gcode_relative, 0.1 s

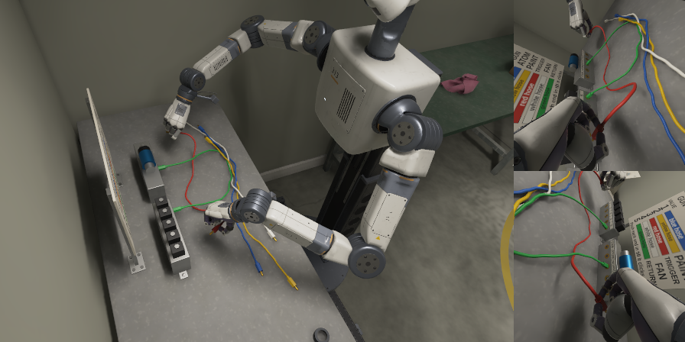R 547 -359 80, 33 -20 -92, 47 88 -2, 3, tips 18 34 106, 18 58 107, 6 45 62, -10 43 55, -22 42 51. L 531 90 83, 29 13 -95, -37 93 2, 3, tips 18 -34 106, 18 -58 107, 7 -45 62, -10 -43 56, -22 -42 51. Base. Camera 716 612 1026, -32 -56 -76, -91 40 9

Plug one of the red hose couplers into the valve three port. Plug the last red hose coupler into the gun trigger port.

T1 G91 G1 X4.4 Y5.2 Z-3.3 A-0.1 B-0.9 C3.9 S0.0
T1 M100 (thumb) 0.5 1.5 -1.1
T1 M100 (index) 0.5 -1.0 -1.0
T2 G91 G1 X4.6 Y-8.4 Z-3.1 A0.2 B-1.3 C-3.3 S0.0
T2 M100 (thumb) 0.4 -2.2 -1.2
T2 M100 (index) 0.4 2.0 -1.5
